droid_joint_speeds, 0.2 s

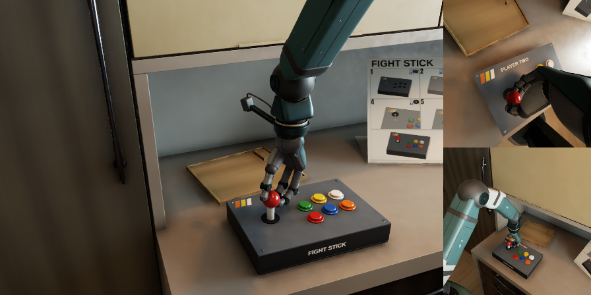R joints 16 39 102 39 71, 551 -99 102, -4 60 -80, 5 -80 -60, 27, tips 16 24 124, 24 66 125, 7 67 125. Torso joints 616. Camera 78 362 519, 73 -53 -42, -60 -80 -4

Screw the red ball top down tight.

[-0.07, -0.16, 0.33, -0.17, 2.30, 0.87, 0.000, 0.000, 0.000, 0.000, 0.000, 0.000, 0.000, 0.000, 0.000, 0.000]
